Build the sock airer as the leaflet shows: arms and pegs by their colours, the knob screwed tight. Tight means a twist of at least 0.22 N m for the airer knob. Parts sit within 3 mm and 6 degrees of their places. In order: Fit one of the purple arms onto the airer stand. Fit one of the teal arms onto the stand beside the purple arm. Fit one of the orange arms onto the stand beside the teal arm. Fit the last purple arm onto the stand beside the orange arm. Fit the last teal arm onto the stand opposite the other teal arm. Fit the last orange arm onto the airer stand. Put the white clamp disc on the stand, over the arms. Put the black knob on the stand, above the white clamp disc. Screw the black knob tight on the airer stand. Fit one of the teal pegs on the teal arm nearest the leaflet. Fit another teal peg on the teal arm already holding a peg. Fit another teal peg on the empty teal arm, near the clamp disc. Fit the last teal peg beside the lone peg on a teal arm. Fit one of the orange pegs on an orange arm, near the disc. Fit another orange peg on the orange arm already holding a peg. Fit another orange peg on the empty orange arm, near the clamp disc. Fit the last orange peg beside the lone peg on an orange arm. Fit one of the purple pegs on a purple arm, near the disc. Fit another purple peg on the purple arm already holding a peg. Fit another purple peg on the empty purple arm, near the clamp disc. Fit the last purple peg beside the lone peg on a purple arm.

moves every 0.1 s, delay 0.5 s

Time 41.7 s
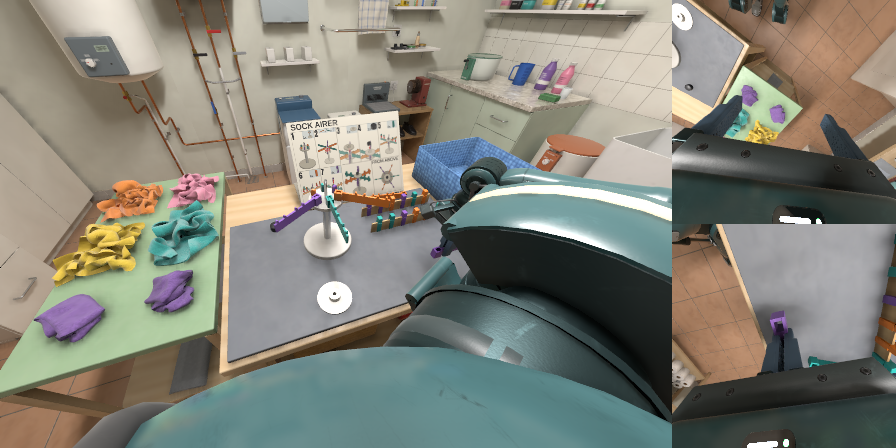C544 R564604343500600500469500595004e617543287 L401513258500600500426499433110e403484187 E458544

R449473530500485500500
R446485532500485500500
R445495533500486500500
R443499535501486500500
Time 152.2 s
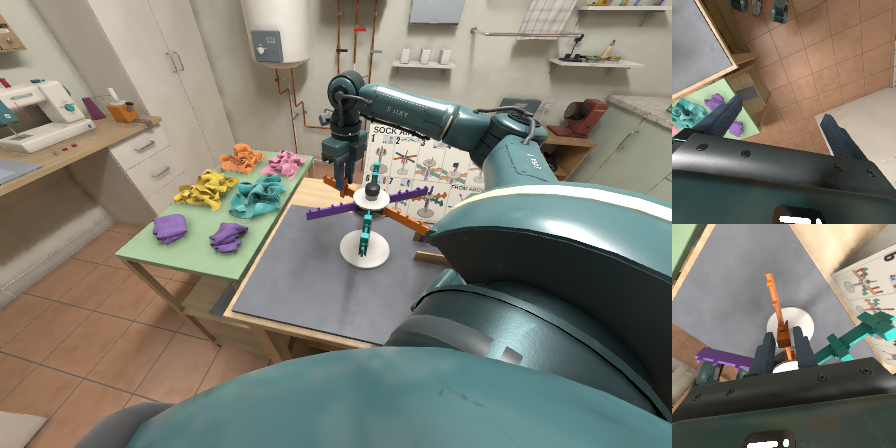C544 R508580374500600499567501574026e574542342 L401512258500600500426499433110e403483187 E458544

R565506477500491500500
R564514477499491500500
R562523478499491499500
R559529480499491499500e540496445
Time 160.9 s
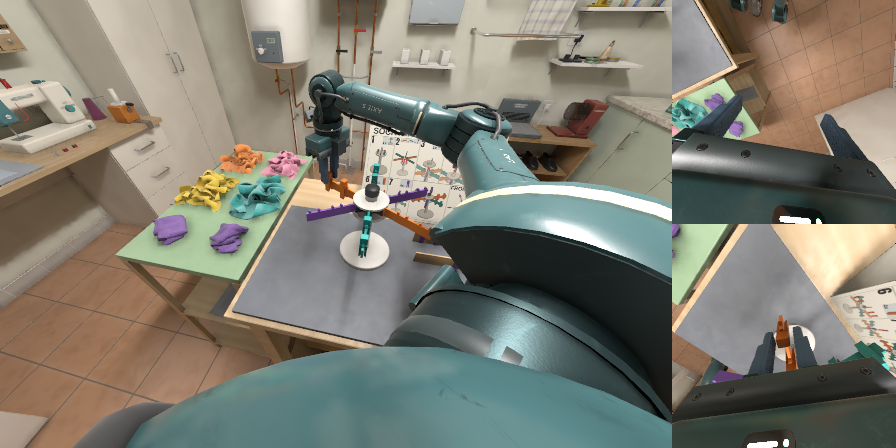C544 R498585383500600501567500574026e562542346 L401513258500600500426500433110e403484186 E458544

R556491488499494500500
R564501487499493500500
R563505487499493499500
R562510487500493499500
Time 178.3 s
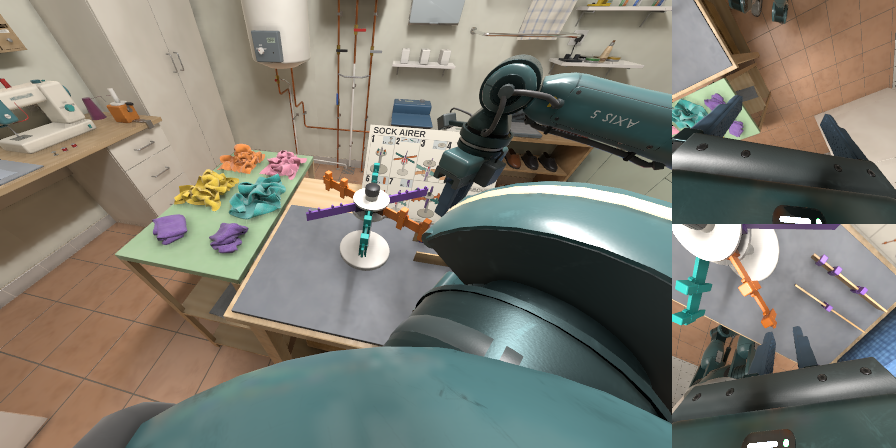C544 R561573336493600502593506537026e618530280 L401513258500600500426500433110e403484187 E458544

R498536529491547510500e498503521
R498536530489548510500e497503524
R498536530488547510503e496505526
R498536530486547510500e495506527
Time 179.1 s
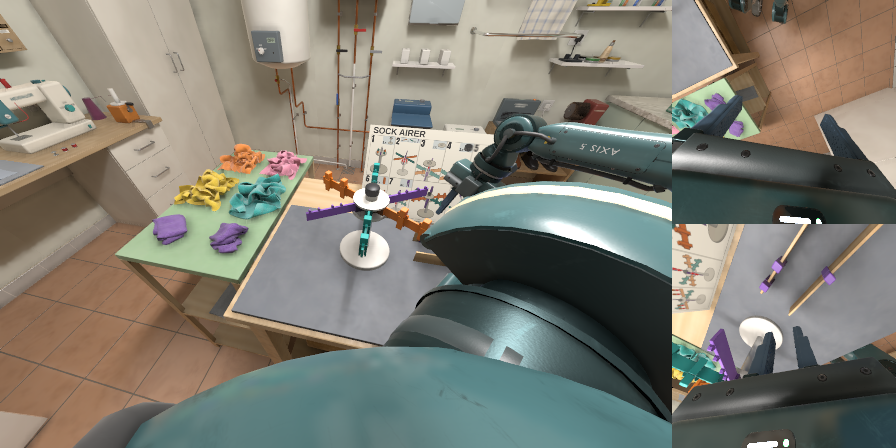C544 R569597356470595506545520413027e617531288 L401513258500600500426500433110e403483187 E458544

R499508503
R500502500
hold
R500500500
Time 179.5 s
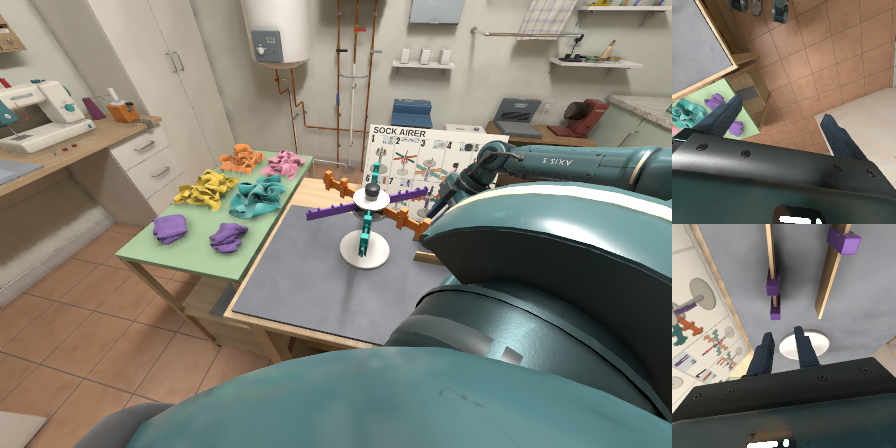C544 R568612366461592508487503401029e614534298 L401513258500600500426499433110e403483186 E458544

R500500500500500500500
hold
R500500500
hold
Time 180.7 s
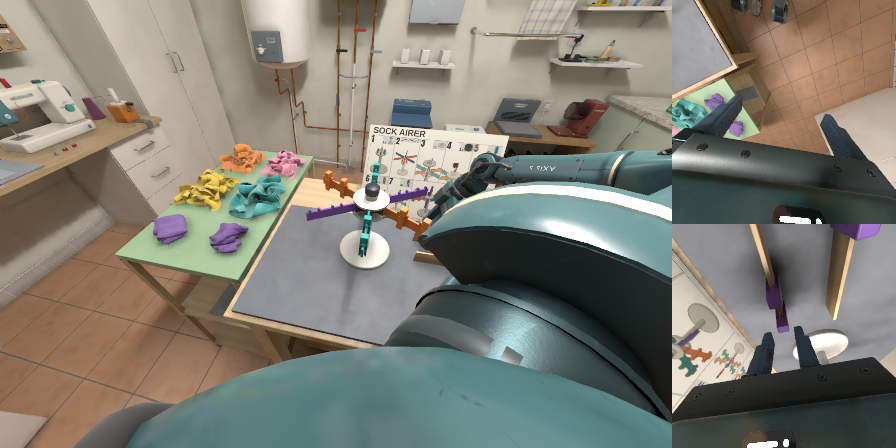C544 R568618368461591509479500402029e613534301 L401513258500600500426500433110e403483187 E458544

hold
R501500500500501500471
hold
R500500499
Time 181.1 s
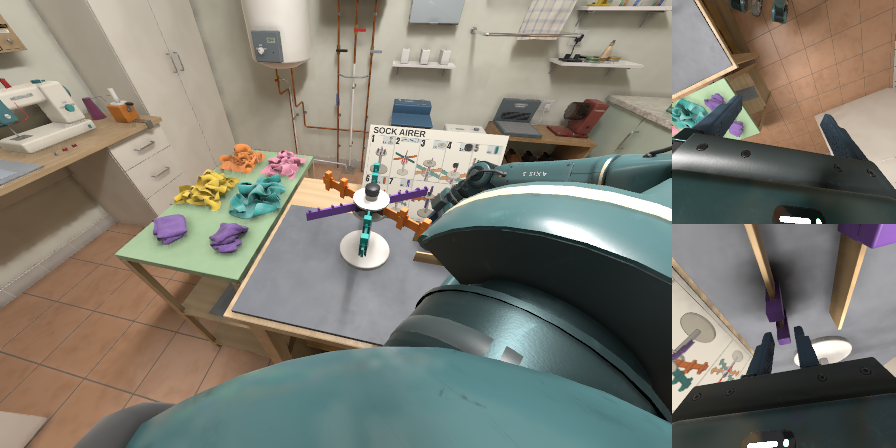C544 R568622368460591509479500402029e612535303 L401513258500600500426500433110e403483187 E458544

hold
hold
hold
R500488501e503501493
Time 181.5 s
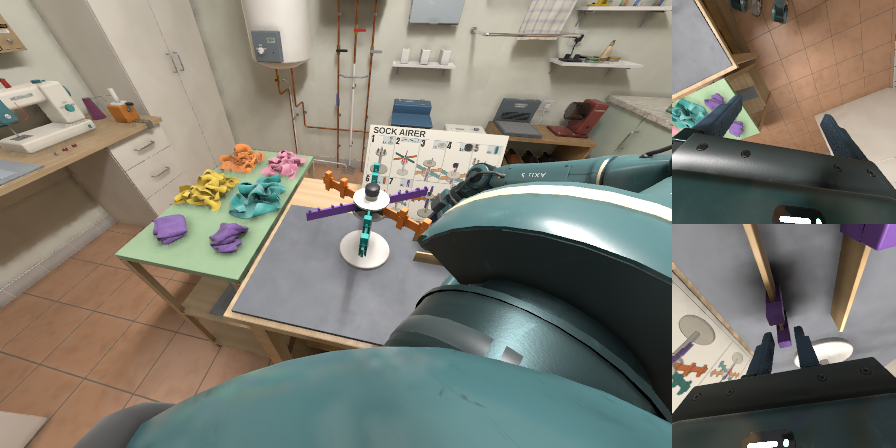C544 R568622368461591509478500402021e612535302 L401513258500600500426500433110e403483187 E458544

R500474501
R500459500
R500449500
R499442500e504493486
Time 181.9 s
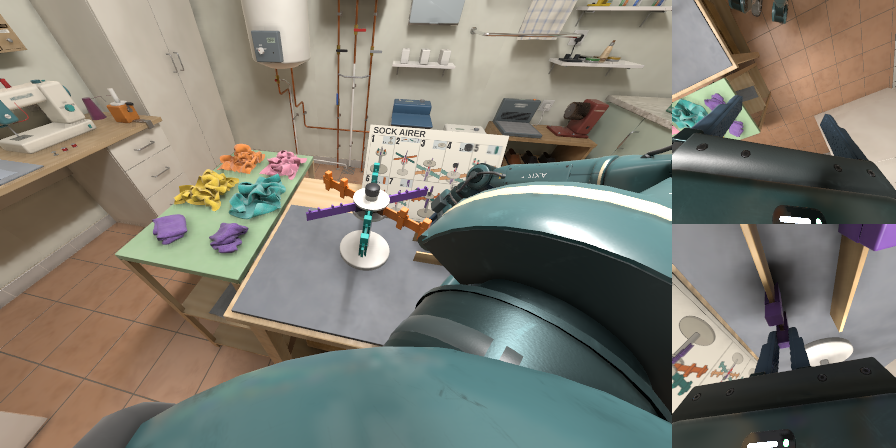C544 R568622368461591509478500402015e612535302 L401513258500600500426500433110e403483187 E458544

R499441501e503496489
R499440501e502496492
R498442500500498501500e500496498
R492446499500489500500e497498509
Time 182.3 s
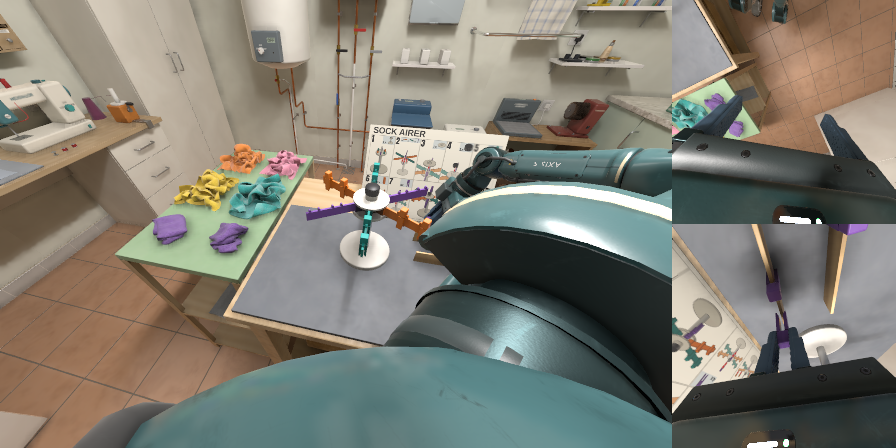C544 R568606368461591509478500402015e614532297 L401513258500600500426499433110e403483187 E458544

R481454498500479499500e493502522
R463474496500473499500
R450492495499472500500
R452504495499476501500
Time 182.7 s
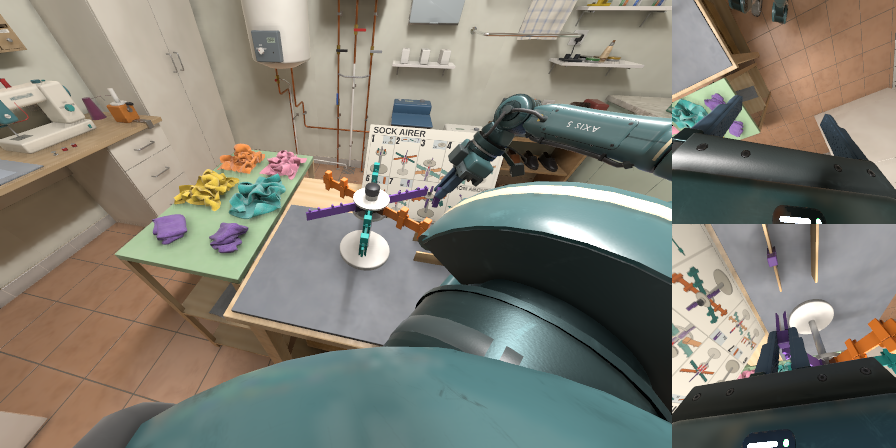C544 R568578368460591508481501402015e615530293 L401512258500600500426499433110e403483187 E458544

R464508497500483502500
R480507498500491502500
R493505499
R500503500500499500500
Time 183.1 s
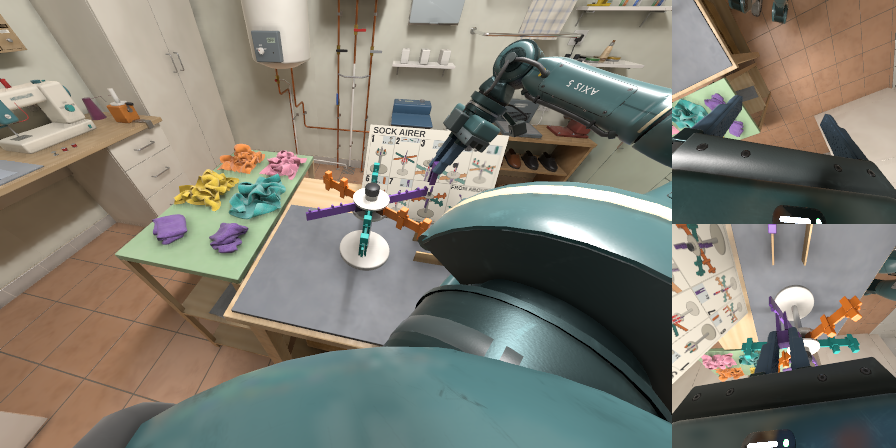C544 R554568366461592495514500401015e611532305 L401513258500600500426499433110e403483187 E458544

hold
hold
hold
R500504500
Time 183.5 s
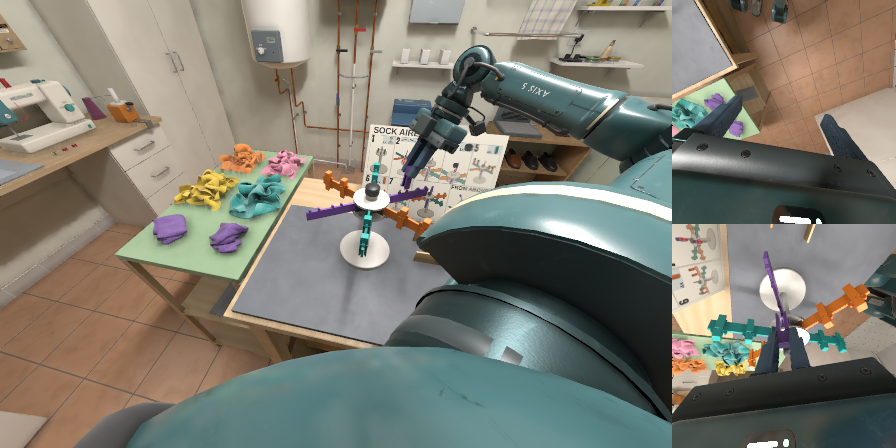C544 R544571366461591488530501405015e608533311 L401513258500600500426499433110e403483187 E458544

R499509500501500499500
R499517500
R500523500
R500525500
R500522500
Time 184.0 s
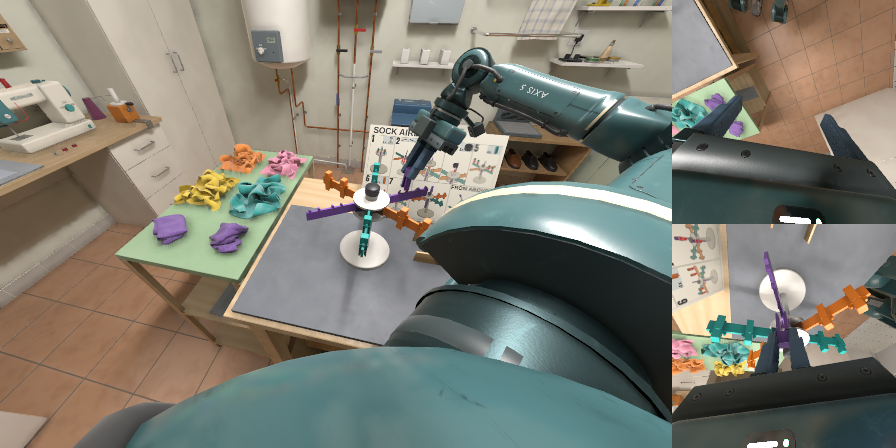C544 R544572366461591488531501405015e608533311 L401513258500600500426500433110e403483187 E458544

R500513500
hold
hold
hold
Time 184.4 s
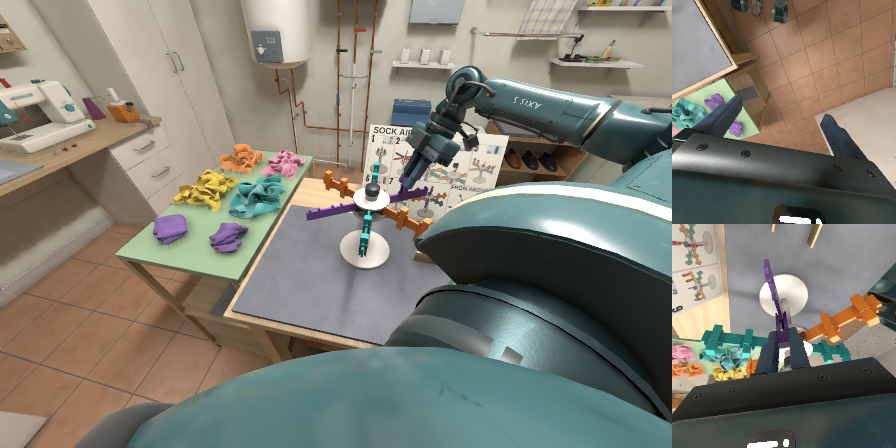C544 R544582366462592489531501405015e608533311 L401513258500600500426500433110e403483187 E458544

R500501500500499500511
hold
R500500500
hold
hold
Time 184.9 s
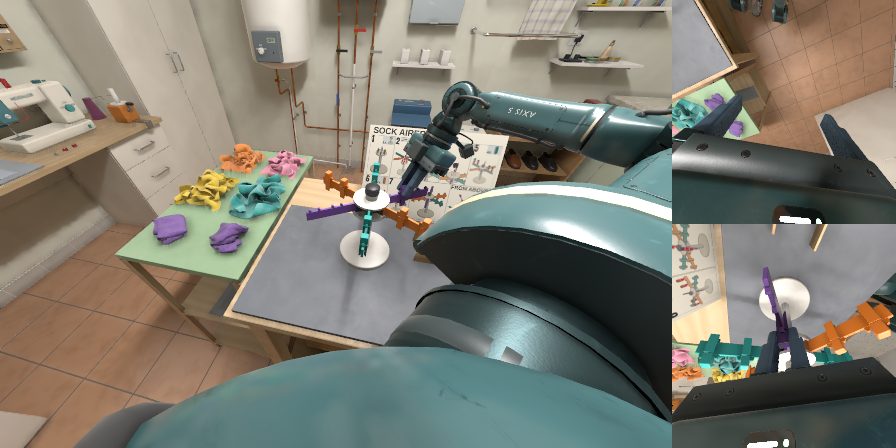C544 R544584366462592489531501405015e608532311 L401513258500600500426500433110e403483187 E458544

hold
R500486500
R503472500e501504499
R521470500
R540479500499502498500
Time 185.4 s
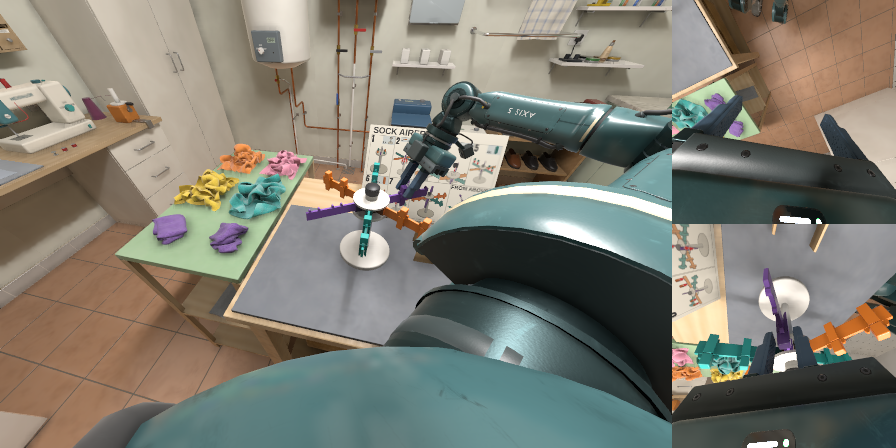C544 R544584366462592488532501405026e608532311 L401513258500600500426500433110e403483187 E458544

R551501500498510492500
R553525500499519484500
R551543501500527477500e506489483
R546553500501530474503e502491492
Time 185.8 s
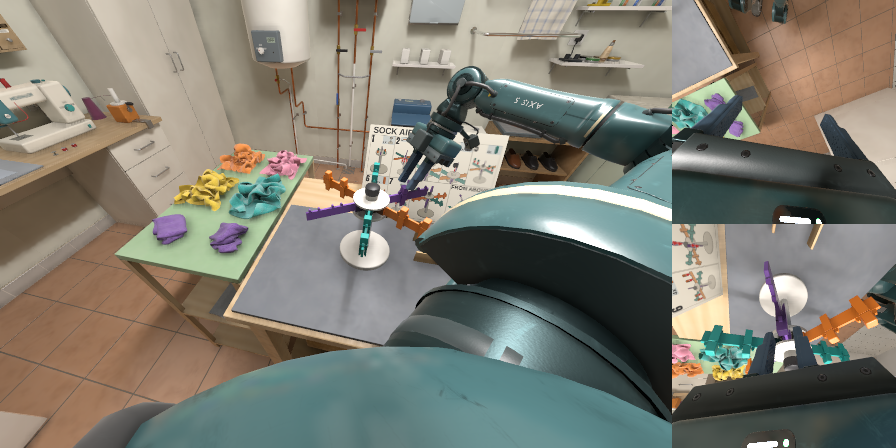C544 R548575366462592489532501405026e609533309 L401513258500600500426500433110e403483187 E458544

R533559500502525479500
R519561500503515488500
R508556500502507495500
R503546500501502498500
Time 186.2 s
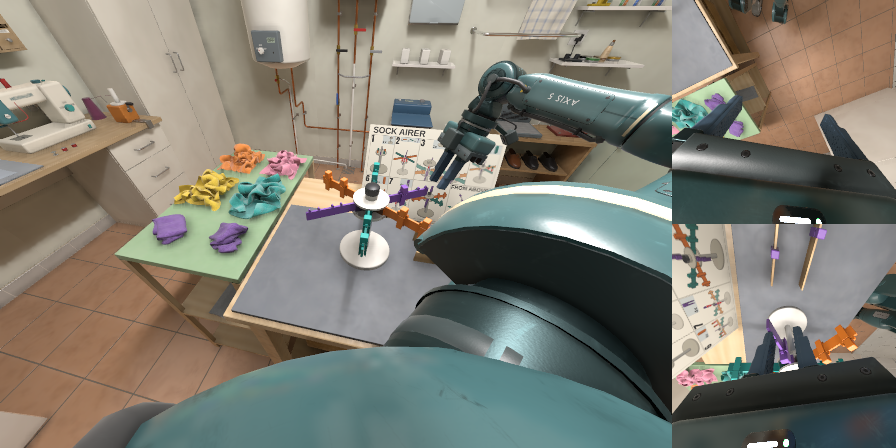C544 R569583366479598495506496400026e612529301 L401512258500600500426500433110e403483187 E458544

R501527500
R500511500
hold
R500501500
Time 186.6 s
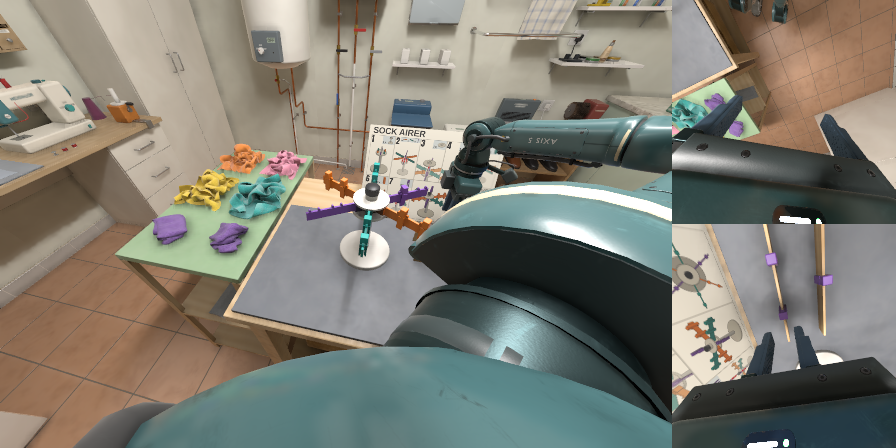C544 R579611366500600500479500402029e611527303 L401513258500600500426499433110e403483187 E458544

hold
hold
hold
R500502499
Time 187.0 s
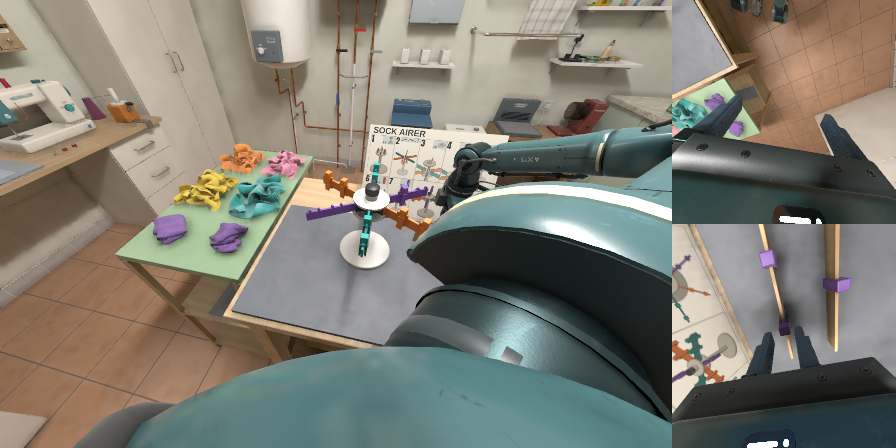C544 R579616366500600500480500402029e610528306 L401513258500600500426500433110e403483187 E458544

R500505499500501500500
R500510499
R500514500
R500514500
R500512500
R500507500
Re501503499
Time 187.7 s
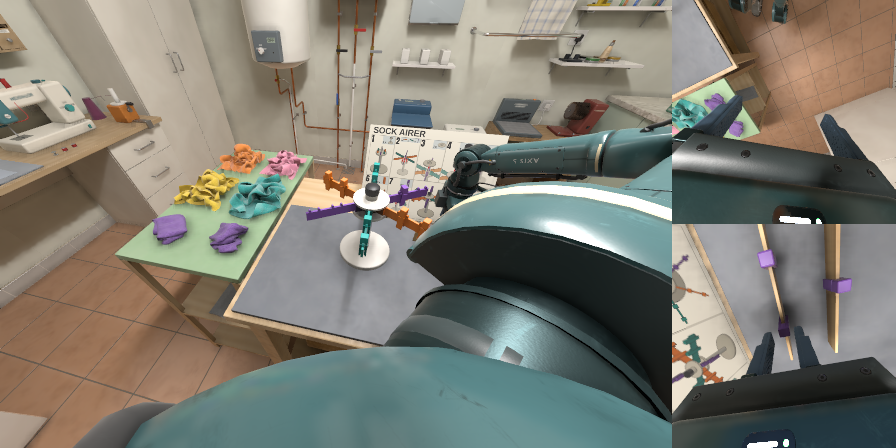C544 R579617366500600500479500402029e610529307 L401513258500600500426500433110e403483187 E458544

hold
R500499500500500501471
hold
hold
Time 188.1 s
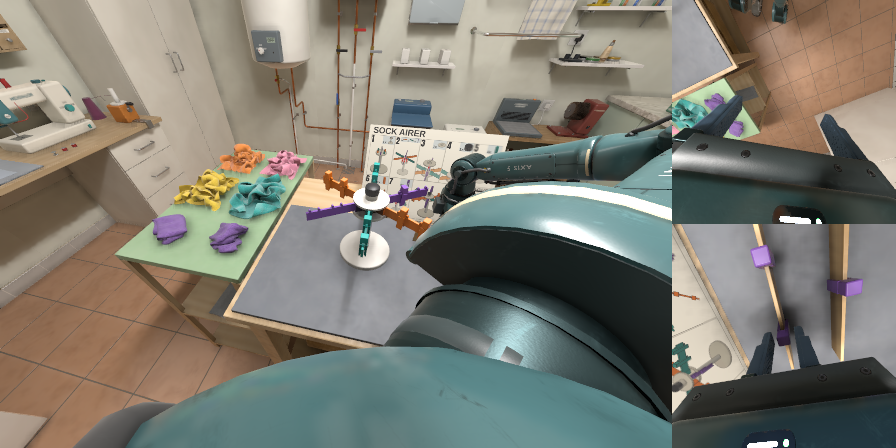C544 R579623366500600500479500402029e609530309 L401513258500600500426500433110e403483187 E458544

hold
hold
hold
hold
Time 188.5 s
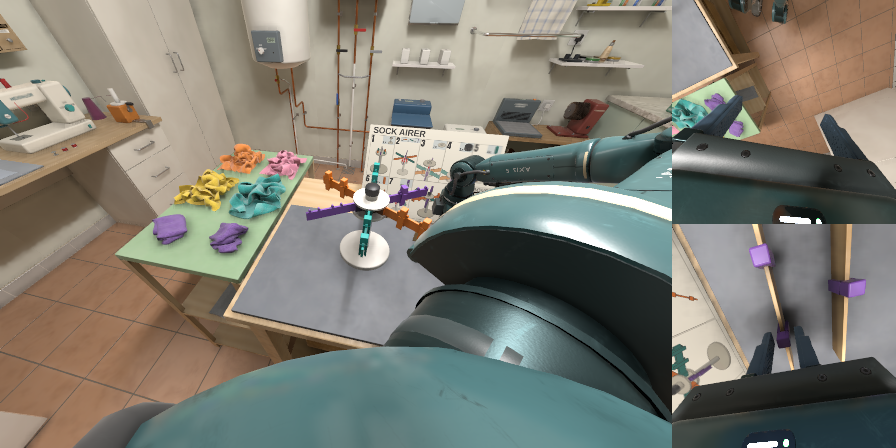C544 R579623366499600500479500402023e609530308 L401513258500600500426500433110e403483187 E458544

hold
R500488500
R500473501
R499457501
R498447501500498500500e506495485
R493441502500492499500
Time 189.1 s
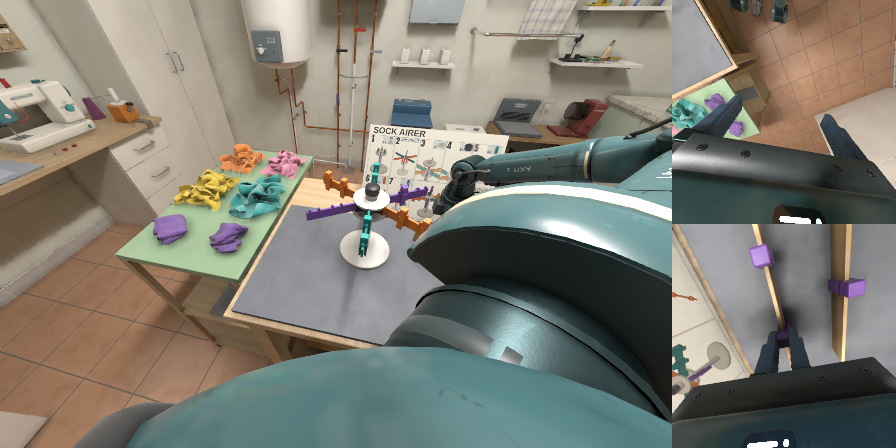C544 R579623366499600500479500402015e609530308 L401513258500600500426499433110e403483187 E458544

R487441503500486499500
R482441504499482500500
R479442504499480500500
R475447505500479500500e493509518
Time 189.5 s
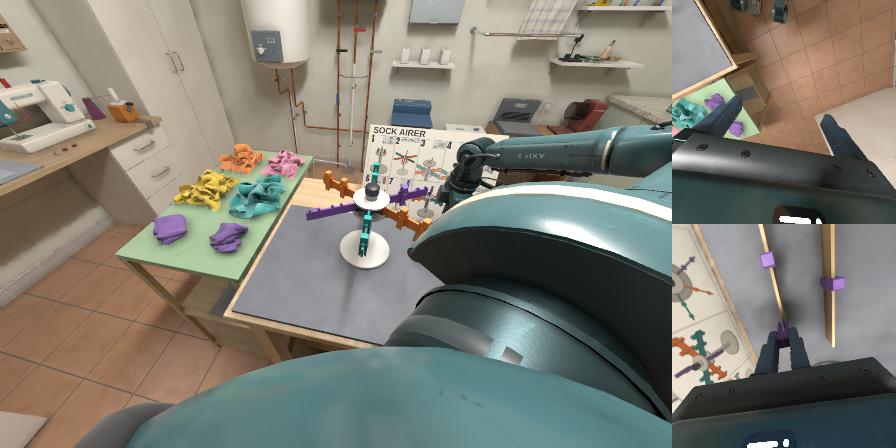C544 R579606366499600500480500402015e611527302 L401513258500600500426499433110e403483187 E458544

R470456506500479500500
R466476508500482500500
R468498507500487500500
R479507504500493500500
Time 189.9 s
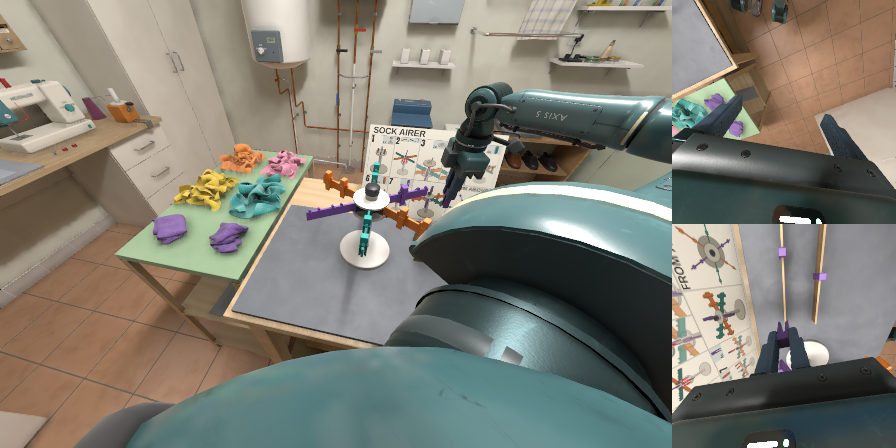C544 R571578367500600500508500400015e611527303 L401513258500600500426499433110e403483187 E458544

R492505502
R499503500
hold
R500501500
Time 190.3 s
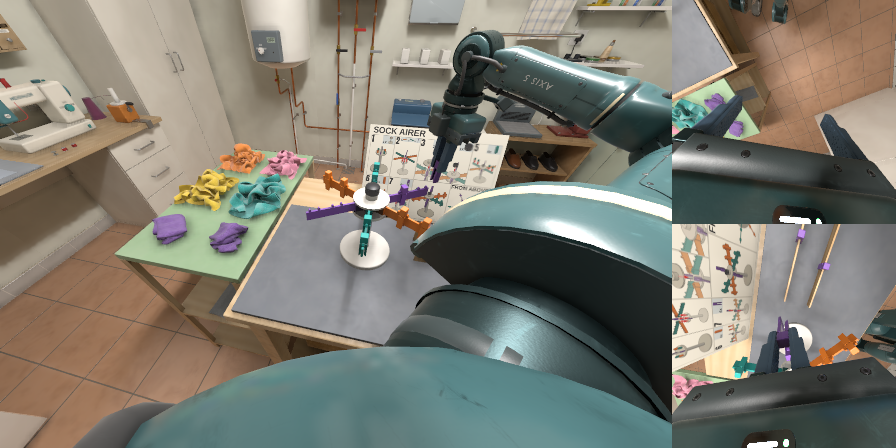C544 R560570370500600501529500404015e606531313 L401512258500600500426499433110e403483187 E458544

hold
hold
R500504499
R500510499499501500500
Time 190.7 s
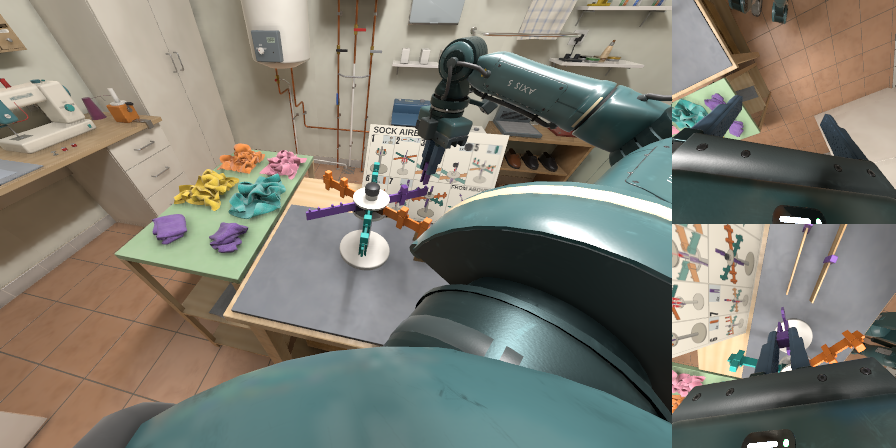C544 R558571370500600501531501405015e606531314 L401512258500600500426499433110e403483187 E458544

R500518499
R500523500500500501500
R500524500
R500521499
R500513500
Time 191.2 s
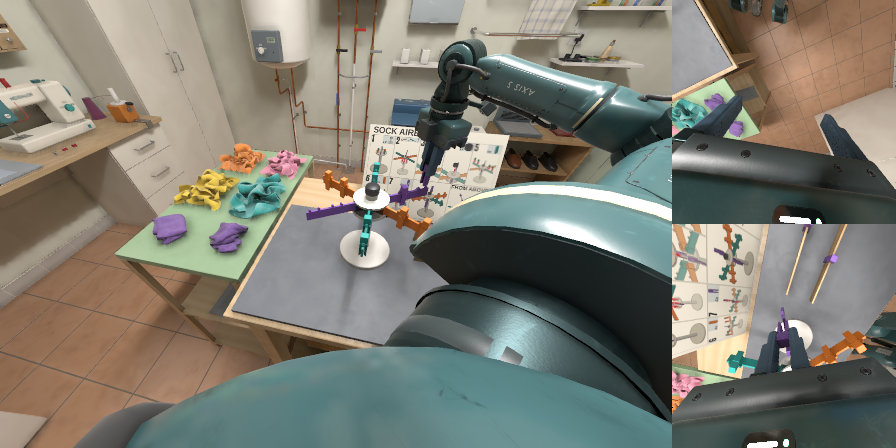C544 R558573370500600500530500405015e606531314 L401512258500600500426500433110e403483187 E458544

R500505500
hold
hold
R500500500500500500511
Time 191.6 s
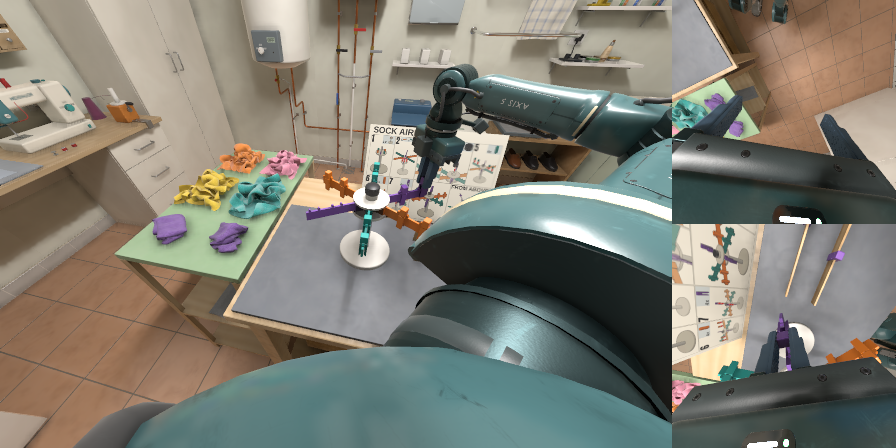C544 R558583370499600500530500405015e606530313 L401512258500600500426500433110e403483187 E458544

hold
hold
hold
hold
